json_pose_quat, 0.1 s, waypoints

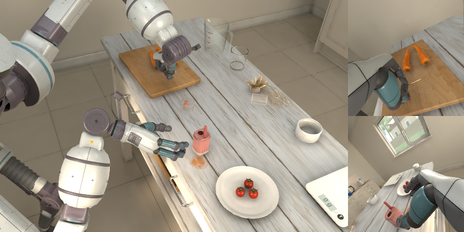R 714 140 125, 56 70 -44, 79 -62 1, 74, tips 21 11 153, 30 105 155, 6 105 155. L 528 541 51, 0 12 -99, 84 -55 -6, 0, tips 24 -49 133, 28 -64 135, 9 -55 79. Camera 967 -597 939, -24 69 -68, 94 34 2
{"right": {"position": [0.714, 0.140, 0.125], "rotation": [0.228, -0.762, -0.373, -0.478], "gripper": 0.074, "thumb": [0.021, 0.011, 0.153], "index": [0.030, 0.105, 0.155], "middle": [0.006, 0.105, 0.155]}, "left": {"position": [0.528, 0.541, 0.051], "rotation": [0.050, -0.878, -0.474, -0.029], "gripper": 0.000, "thumb": [0.024, -0.049, 0.133], "index": [0.028, -0.064, 0.135], "middle": [0.009, -0.055, 0.079]}}

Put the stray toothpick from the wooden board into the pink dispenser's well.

{"right": {"rotation": [0.230, -0.763, -0.368, -0.478], "gripper": 0.075, "thumb": [0.022, 0.010, 0.153], "index": [0.030, 0.106, 0.155]}, "left": {"position": [0.536, 0.530, 0.078], "rotation": [0.046, -0.876, -0.479, -0.030], "thumb": [0.024, -0.052, 0.131], "index": [0.029, -0.060, 0.133], "middle": [0.009, -0.055, 0.080]}}
